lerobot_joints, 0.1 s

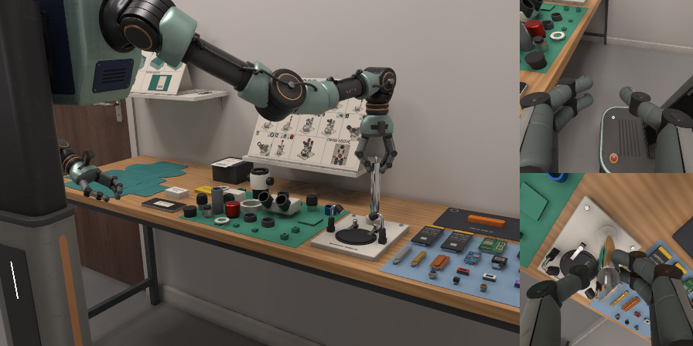R joints 39 41 51 31 -97 29, 530 -594 177, 0 0 -100, 59 -81 0, 13, tips 0 -16 144, 12 13 145, -12 16 146. L joints -36 17 115 77 -78 -7, 217 92 101, 0 -88 -47, -100 0 0, 30, tips 0 24 145, 12 -23 146, -12 -23 146. Torso joints 803. Base. Camera -748 -953 532, 84 47 -27, 48 -87 -3
{"right_j1.pos": 39.2, "right_j2.pos": 40.8, "right_j3.pos": 50.6, "right_j4.pos": 30.5, "right_j5.pos": -96.6, "right_j6.pos": 29.3, "right_grip.pos": 11, "right_thumb_x.pos": 0.0, "right_thumb_y.pos": -15.8, "right_thumb_z.pos": 144.2, "right_index_x.pos": 11.5, "right_index_y.pos": 13.4, "right_index_z.pos": 145.5, "right_middle_x.pos": -11.5, "right_middle_y.pos": 15.9, "right_middle_z.pos": 146.3, "left_j1.pos": -36.1, "left_j2.pos": 16.7, "left_j3.pos": 115.2, "left_j4.pos": 77.2, "left_j5.pos": -78.0, "left_j6.pos": -7.4, "left_grip.pos": 24, "left_thumb_x.pos": 0.0, "left_thumb_y.pos": 23.9, "left_thumb_z.pos": 145.2, "left_index_x.pos": 11.5, "left_index_y.pos": -22.9, "left_index_z.pos": 146.5, "left_middle_x.pos": -11.5, "left_middle_y.pos": -22.9, "left_middle_z.pos": 146.5, "t1.pos": 803.3, "forward.pos": 0.0, "left.pos": 0.0, "turn_left.pos": 0.0}

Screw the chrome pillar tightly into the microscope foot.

{"right_j1.pos": 38.9, "right_j2.pos": 40.9, "right_j3.pos": 51.3, "right_j4.pos": 30.4, "right_j5.pos": -96.6, "right_j6.pos": 55.5, "right_grip.pos": 0, "right_thumb_x.pos": 0.0, "right_thumb_y.pos": 17.0, "right_thumb_z.pos": 124.3, "right_index_x.pos": 11.5, "right_index_y.pos": -12.4, "right_index_z.pos": 132.5, "right_middle_x.pos": -11.5, "right_middle_y.pos": -12.9, "right_middle_z.pos": 132.3, "left_j1.pos": -36.2, "left_j2.pos": 16.7, "left_j3.pos": 115.2, "left_j4.pos": 77.2, "left_j5.pos": -78.0, "left_j6.pos": -7.4, "left_grip.pos": 23, "left_thumb_x.pos": 0.0, "left_thumb_y.pos": 23.7, "left_thumb_z.pos": 145.1, "left_index_x.pos": 11.5, "left_index_y.pos": -22.6, "left_index_z.pos": 146.5, "left_middle_x.pos": -11.5, "left_middle_y.pos": -22.6, "left_middle_z.pos": 146.5, "t1.pos": 803.3, "forward.pos": -0.1, "left.pos": 0.2, "turn_left.pos": 0.0}
